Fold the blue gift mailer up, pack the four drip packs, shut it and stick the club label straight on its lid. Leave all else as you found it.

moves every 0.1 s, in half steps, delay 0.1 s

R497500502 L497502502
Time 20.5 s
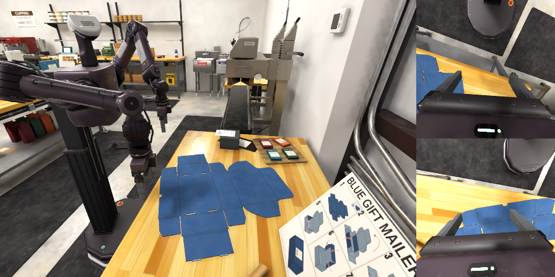C528 R445620386500600500492500600110e375531380 L440617504500600500491500600110e404501555

R497498502 L498498501
R497490502e501482502 L498490501e494484502
R497476502e501470502 L500478503e494470502
R496464501e501460502 L498468504e494460502
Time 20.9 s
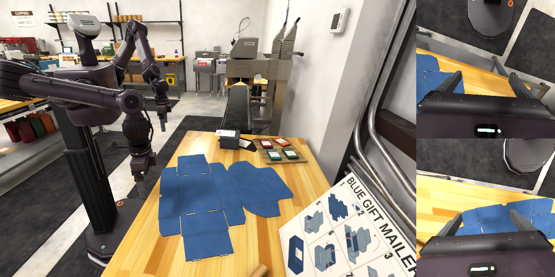C528 R445618386500600500492500600110e375530380 L440615504500600500491500600110e404500555

R496458501e500454503 L497458502e492454503
R497450502e501448504 L497448502e489450505
R497454502e501450504 L498454501e491452504
R497460502e502456503 L497462502e494456502
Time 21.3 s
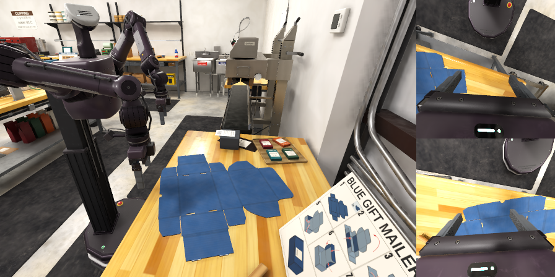C528 R445608386500600500492500600110e374521380 L440605504500600500491500600110e404491556

R498462501e501456502 L498464501e496458501
R498464501e501456502 L498466501e496456501
R496462501e501456502 L497464502e496456501
R496460501e501454502 L497462502e494454502
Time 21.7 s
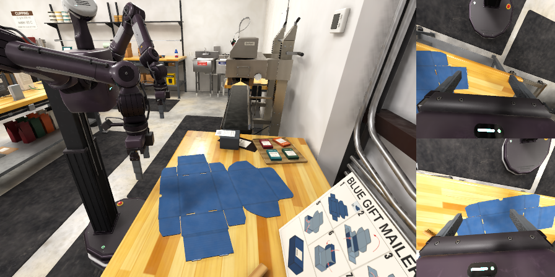C528 R445599386500600500492500600110e374512380 L440597504500600500491500600110e404482556

R497460502e502452503 L497460502e494454502
R497460502e502454503 L497462502e494454502
R497462502e501456502 L498462501e496456501
R497462502e501454502 L498462501e494456502
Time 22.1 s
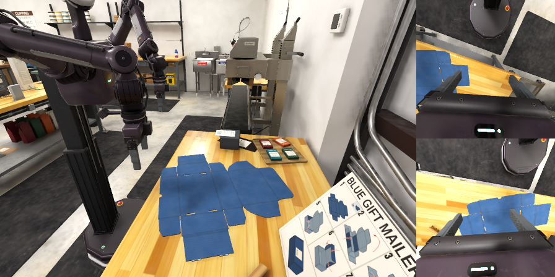C528 R445590386500600500492500600110e374503380 L440587504500600500491500600110e404473556

R497460502e502454503 L498462501e494456502
R497462502e501456502 L497464502e494456502
R497464502e501456502 L497464502e494456502
R496464501e501456502 L497466502e496456501
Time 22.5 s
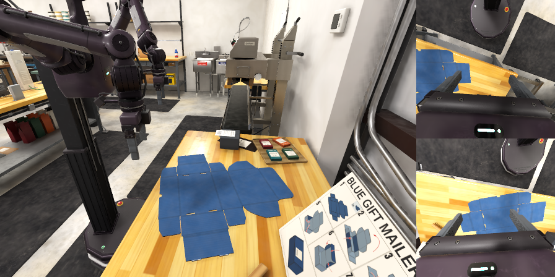C528 R445581386500600500492500600110e374494380 L440579504500600500491500600110e404464556

R496470501e503458500 L498472504e500460497
R497482502e504470499 L498484504e500470497
L498494501
hold
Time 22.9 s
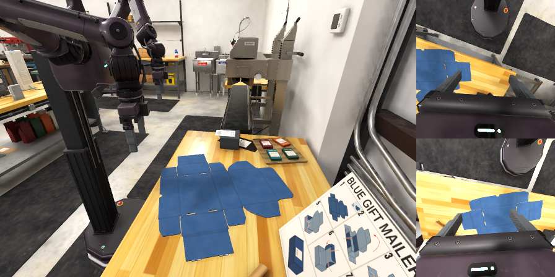C528 R445576386500600500492500600110e375486379 L440573504499600500492500600110e405456555

hold
hold
hold
hold
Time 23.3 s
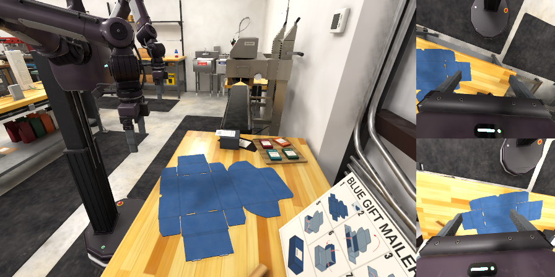C528 R445576386500600500492500600110e375487379 L440573504500600500491500600110e404456555

R494504502500502500500
R492514503502504499500
R489526505504508499500e495518493
R485538510506512501500e496532488
